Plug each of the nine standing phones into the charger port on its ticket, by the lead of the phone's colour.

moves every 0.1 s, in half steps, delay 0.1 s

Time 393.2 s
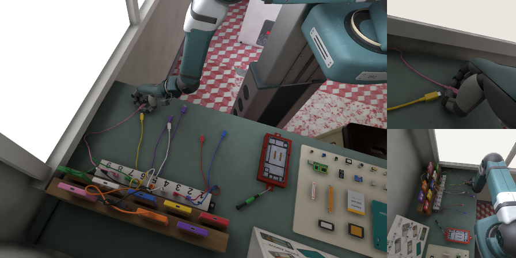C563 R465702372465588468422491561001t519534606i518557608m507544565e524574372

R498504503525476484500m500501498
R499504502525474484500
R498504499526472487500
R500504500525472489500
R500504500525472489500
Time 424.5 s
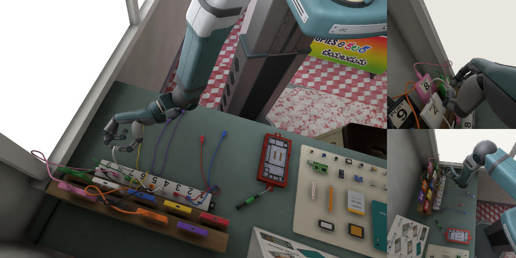C563 R459654309463538416408491537002t517534606i518556609m507546562e527555356

hold
R500500500
hold
R498500499
R489500491494502499500
R478502483485502498500
R469504473479504497500
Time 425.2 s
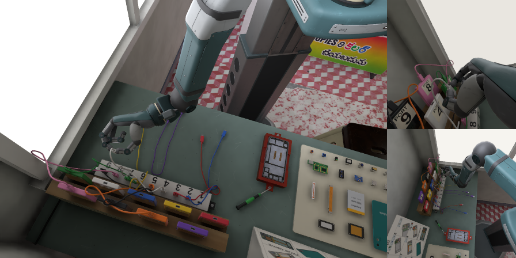C563 R458654308462535414408494538002t517534606i518556609m507546562e528557355

R467506465477502496500
R471504458483500497500
R480504454490496497500
R494506450497494498500
R503506454498494499500
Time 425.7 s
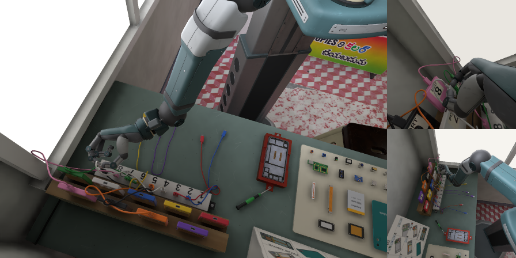C563 R451655295464522409407503537002t517534606i518556609m507546562e529566352

R512508467500494500500
R517508482
R513506494500498500500
hold
hold
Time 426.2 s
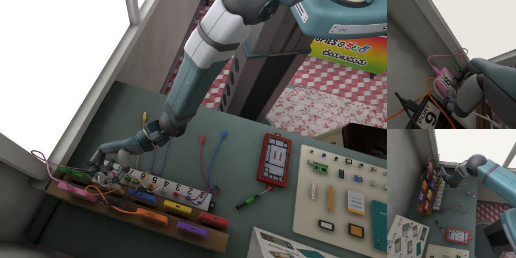C563 R454657290467522408406503534002t517534606i518556609m507546562e530568349

hold
R503502499
R503506499
hold
hold
hold
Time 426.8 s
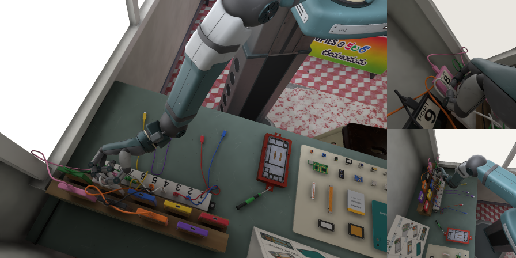C563 R454657290467522408406503534002t517534606i518556609m507546562e531568349

R500502500
R500504500
R500504500
R500504500
R500504500
R500506500
